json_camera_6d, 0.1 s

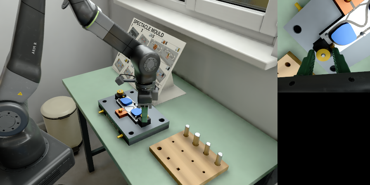R 22 83 851, 0 83 56, 3 -56 83, 35. Camera 611, 0 -83 -56
{"arm": {"position": [0.022, 0.083, 0.851], "rotation": [-0.999, -0.020, 0.029, 0.035, -0.559, 0.829], "gripper": 0.035}}

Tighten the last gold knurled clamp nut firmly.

{"arm": {"position": [0.022, 0.083, 0.851], "rotation": [-1.000, -0.006, 0.006, 0.009, -0.559, 0.829], "gripper": 0.000}}
